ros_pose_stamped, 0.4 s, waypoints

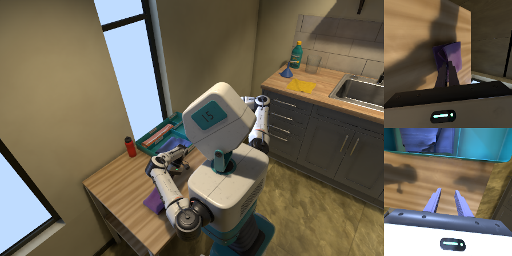R 443 -364 142, 0 6 -100, 0 -100 -6, 44. L 429 74 42, -4 73 -68, -3 68 73, 5. Base. Camera -289 524 1132, 55 -56 -62, -75 -66 -7
right_pose: {position: {x: 0.4427, y: -0.3640, z: 0.1422}, orientation: {x: -1.000, y: -0.001, z: -0.002, w: 0.028}}
right_gripper: {position: 0.0442}
left_pose: {position: {x: 0.4290, y: 0.0740, z: 0.0420}, orientation: {x: 0.022, y: -0.916, z: -0.400, w: 0.010}}
left_gripper: {position: 0.0049}
base: {forward: 0.0000, left: 0.0000, turn_left: 0.000}

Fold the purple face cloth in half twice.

left_pose: {position: {x: 0.4294, y: 0.0708, z: 0.0357}, orientation: {x: 0.021, y: -0.917, z: -0.398, w: 0.010}}
left_gripper: {position: 0.0000}
